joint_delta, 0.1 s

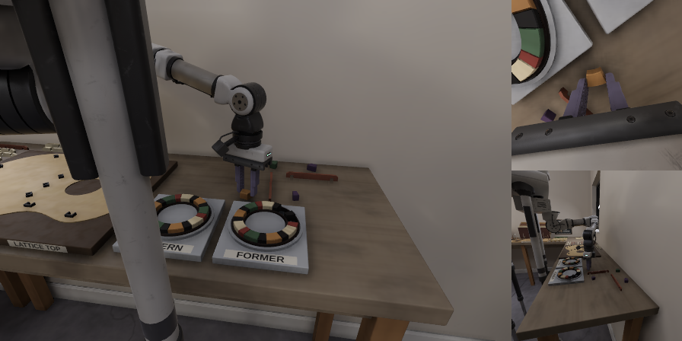R joints -3 98 102 129 91 75 92, 423 -322 885, 0 0 -100, 61 79 0, 28. Torso joints 673. Base. Camera -157 -253 1220, 89 -14 -44, -14 -99 2

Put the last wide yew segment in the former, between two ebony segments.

R501498503497503499502491 B500500500
